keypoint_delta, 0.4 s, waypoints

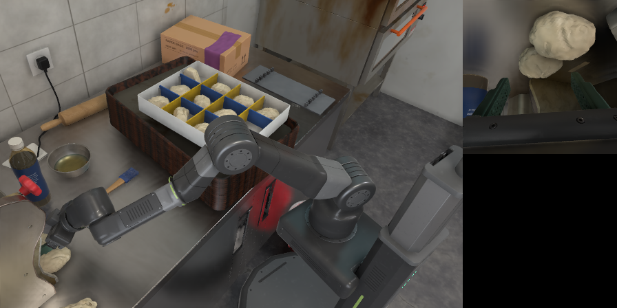R -419 902 575, -68 73 6, -8 0 -100, 83. Base. Camera 1766, 6 69 72, 100 -8 0

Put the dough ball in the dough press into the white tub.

R467542503499500503501500494 B500500500
